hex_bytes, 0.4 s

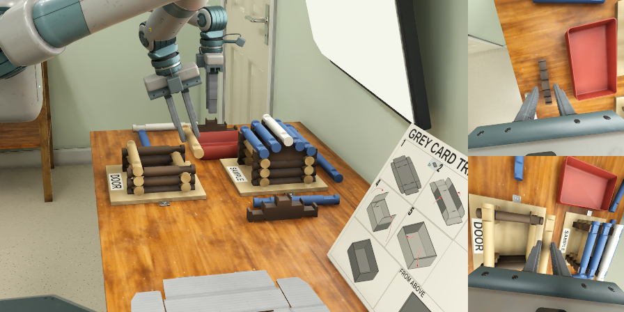R -99 502 1591, 28 96 7, 93 -28 21, 24. L -56 530 1953, 0 100 0, 18 0 -98, 40. Base. Camera 620, 1 33 94, 100 -2 0

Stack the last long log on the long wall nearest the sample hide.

81572380C83B7FC804FFF800800800800800800B0B800800800
